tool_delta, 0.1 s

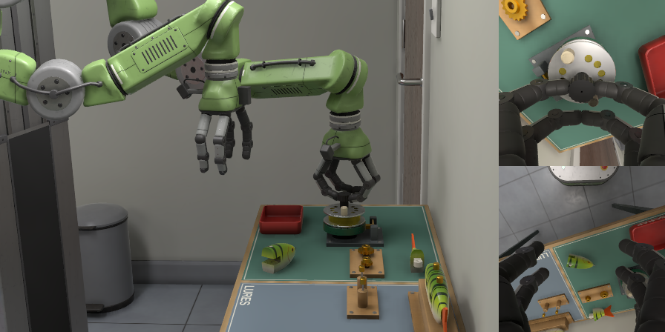R -58 385 1442, 0 100 0, 40 0 92, 85, tips 18 -51 147, 18 51 147, -18 51 147, -18 -51 147. L 176 502 1536, 4 100 6, -82 0 57, 20, tips 18 17 130, 18 -19 130, -18 -6 127, -18 6 127. Base. Camera 1359, -1 27 96, 100 4 0

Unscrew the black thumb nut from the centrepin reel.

R500500500500500500501t500499500i500500500m500500500r500500500 L503509499496500436486t500488493i500517491m500511494r500489493 B500500500
